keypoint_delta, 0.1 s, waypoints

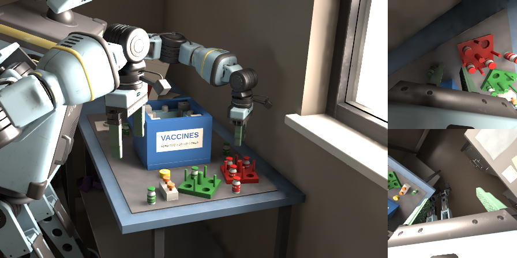R -127 394 941, 0 100 0, -27 0 -96, 110. L 173 610 1495, 1 100 1, -37 1 -93, 37. Base. Camera 715, 1 36 93, 100 -3 0

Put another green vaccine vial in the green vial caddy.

R500501501 L490500531486500500514500496 B500500500
